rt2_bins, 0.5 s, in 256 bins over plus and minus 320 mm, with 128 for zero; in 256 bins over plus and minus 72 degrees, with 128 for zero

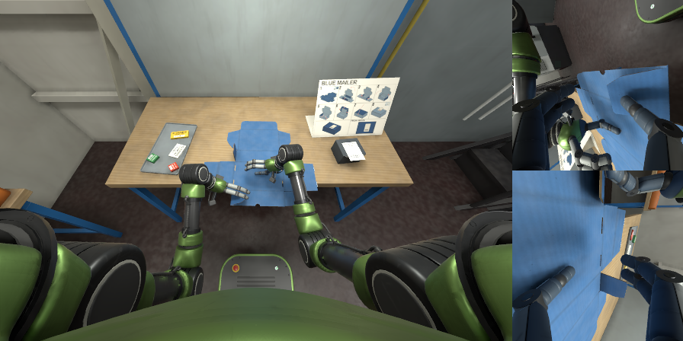R 542 18 850, 12 84 -52, -10 53 84, 66, tips 0 -42 146, 12 41 146, -12 41 146. L 406 64 870, -9 -82 -56, 37 50 -79, 66, tips 0 42 145, 12 -41 147, -12 -41 147. Base. Head 0 58. Camera 99 1 1556, 53 0 -85, 0 -100 0

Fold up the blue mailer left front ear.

0 128 128 128 128 128 128 77 128 128 128 128 128 128 128 128 128 128 126 124 129 127 128 122 128 127 128 128 128 128 128 128 128 128 128 128 128 128
